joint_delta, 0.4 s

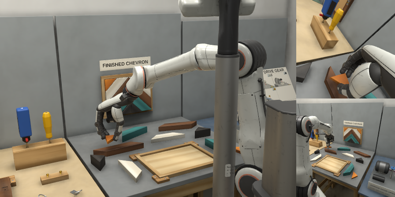R joints -39 5 104 10 37 -38, 495 436 78, 5 6 -100, 57 82 8, 29, tips 21 39 177, 34 89 178, 8 89 178, -14 58 86, -30 57 78. Torso joints 324. Base. Camera -742 417 533, 96 -11 -24, -12 -99 -3

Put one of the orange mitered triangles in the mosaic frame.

R535455577674513245485t501505499i500497499m500498499r500501500l501500500
